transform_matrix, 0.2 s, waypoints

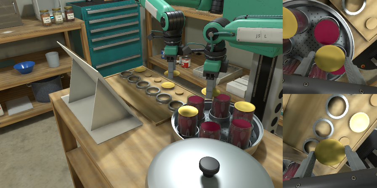R 541 -71 919, -1 -1 -100, -74 -68 1, 64. L 540 140 920, 0 0 -100, -84 -53 1, 64. Base. Camera 1135 624 1326, -47 -74 -49, -83 56 -5
right matrix: 0.676 -0.737 -0.007 0.541 -0.737 -0.676 -0.009 -0.071 0.002 0.011 -1.000 0.919; gripper: 0.064
left matrix: 0.535 -0.845 -0.003 0.540 -0.845 -0.535 -0.004 0.140 0.002 0.005 -1.000 0.920; gripper: 0.064
base: 0.000 0.000 0.000

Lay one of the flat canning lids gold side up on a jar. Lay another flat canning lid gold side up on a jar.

right matrix: 0.677 -0.736 -0.002 0.555 -0.736 -0.677 -0.010 -0.003 0.006 0.008 -1.000 0.918; gripper: 0.062
left matrix: 0.537 -0.844 -0.003 0.556 -0.844 -0.537 0.005 0.200 -0.006 0.000 -1.000 0.920; gripper: 0.062
base: 0.000 0.000 0.001
